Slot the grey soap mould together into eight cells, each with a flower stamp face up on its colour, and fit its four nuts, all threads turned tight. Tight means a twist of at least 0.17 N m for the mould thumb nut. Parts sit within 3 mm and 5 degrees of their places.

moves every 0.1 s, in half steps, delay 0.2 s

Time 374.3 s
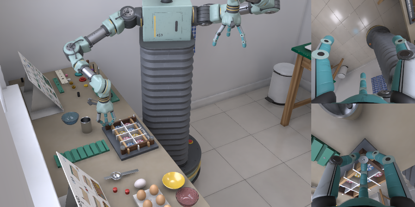C535 R431786619501600500582499557020t500483646i517506646m487512646e386701668 L589675642500600500408500461142t500582647i571459647m429459647e643640680

R501496501500582500500i483500493
R501496501500558500500
R500498503500494500500i483502494m507484494
Ri483504494m506483494
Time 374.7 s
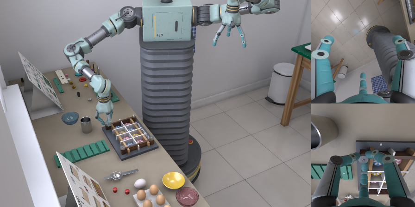C535 R430786619500600500600500495019t500483646i517504646m487512646e386704670 L589675642500600500408500461142t500582647i571459647m429459647e643640680

hold
hold
R499498499
R499498501
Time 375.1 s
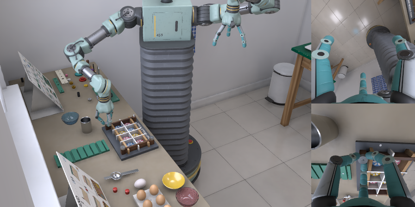C535 R431786620500600500600500502019t500483646i515507646m485511646e386704670 L589675642500600500408500461142t500582647i571459647m429459647e643640680

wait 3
R500498500499484501500t500508497i489498495m510489494
R500496497499466501500t500503499i494500498m504494498
R499496496499436501500t500499500i500501500m499500500
R499496496500422500500t500498500i501501500m498501500
R500498497500436500500t500497500i502501500m497502500
